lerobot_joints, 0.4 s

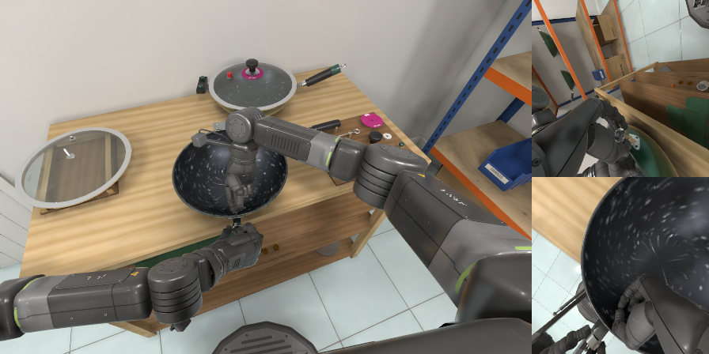R joints 62 11 -74 64 84 -92 41, 399 2 62, -84 4 -54, 53 25 -81, 0, tips 17 36 106, 19 54 108, 7 44 68, -10 41 61, -22 40 55. L joints 45 36 -92 131 -3 -60 -24, 337 3 89, 87 -2 -49, 19 93 31, 19, tips 15 -27 124, 24 -59 125, 5 -63 125, -10 -43 56, -22 -42 51. Torso joints 385. Base. Head -10 52. Camera 66 -12 630, 60 -11 -79, -17 -98 0
{"right_j1.pos": 61.9, "right_j2.pos": 10.9, "right_j3.pos": -74.0, "right_j4.pos": 63.8, "right_j5.pos": 83.7, "right_j6.pos": -91.5, "right_j7.pos": 40.9, "right_grip.pos": 0, "right_thumb_x.pos": 17.3, "right_thumb_y.pos": 36.5, "right_thumb_z.pos": 106.1, "right_index_x.pos": 18.9, "right_index_y.pos": 53.9, "right_index_z.pos": 107.5, "right_middle_x.pos": 6.6, "right_middle_y.pos": 43.7, "right_middle_z.pos": 68.3, "right_ring_x.pos": -9.8, "right_ring_y.pos": 41.1, "right_ring_z.pos": 60.5, "right_little_x.pos": -21.6, "right_little_y.pos": 40.1, "right_little_z.pos": 54.8, "left_j1.pos": 44.7, "left_j2.pos": 36.3, "left_j3.pos": -92.2, "left_j4.pos": 131.5, "left_j5.pos": -3.3, "left_j6.pos": -60.3, "left_j7.pos": -24.3, "left_grip.pos": 20, "left_thumb_x.pos": 15.3, "left_thumb_y.pos": -27.2, "left_thumb_z.pos": 124.3, "left_index_x.pos": 24.1, "left_index_y.pos": -59.3, "left_index_z.pos": 125.1, "left_middle_x.pos": 4.9, "left_middle_y.pos": -62.8, "left_middle_z.pos": 125.4, "left_ring_x.pos": -10.0, "left_ring_y.pos": -43.0, "left_ring_z.pos": 55.5, "left_little_x.pos": -21.9, "left_little_y.pos": -41.7, "left_little_z.pos": 50.6, "t1.pos": 385.1, "forward.pos": 0.0, "left.pos": 0.0, "turn_left.pos": 0.0, "pan.pos": -9.9, "tilt.pos": 52.1}

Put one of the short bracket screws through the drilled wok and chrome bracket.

{"right_j1.pos": 61.6, "right_j2.pos": 11.1, "right_j3.pos": -74.1, "right_j4.pos": 64.4, "right_j5.pos": 83.6, "right_j6.pos": -91.3, "right_j7.pos": 41.1, "right_grip.pos": 0, "right_thumb_x.pos": 17.7, "right_thumb_y.pos": 38.5, "right_thumb_z.pos": 105.1, "right_index_x.pos": 18.7, "right_index_y.pos": 52.6, "right_index_z.pos": 106.9, "right_middle_x.pos": 6.5, "right_middle_y.pos": 43.6, "right_middle_z.pos": 68.8, "right_ring_x.pos": -9.9, "right_ring_y.pos": 41.2, "right_ring_z.pos": 60.4, "right_little_x.pos": -21.3, "right_little_y.pos": 40.0, "right_little_z.pos": 54.7, "left_j1.pos": 44.7, "left_j2.pos": 36.3, "left_j3.pos": -92.2, "left_j4.pos": 131.5, "left_j5.pos": -3.3, "left_j6.pos": -60.3, "left_j7.pos": -24.3, "left_grip.pos": 4, "left_thumb_x.pos": 13.3, "left_thumb_y.pos": -42.2, "left_thumb_z.pos": 120.3, "left_index_x.pos": 23.0, "left_index_y.pos": -56.0, "left_index_z.pos": 123.9, "left_middle_x.pos": 5.1, "left_middle_y.pos": -50.9, "left_middle_z.pos": 120.4, "left_ring_x.pos": -10.2, "left_ring_y.pos": -43.3, "left_ring_z.pos": 56.0, "left_little_x.pos": -21.5, "left_little_y.pos": -41.7, "left_little_z.pos": 50.7, "t1.pos": 385.1, "forward.pos": 0.0, "left.pos": 0.1, "turn_left.pos": 0.0, "pan.pos": -10.0, "tilt.pos": 52.1}
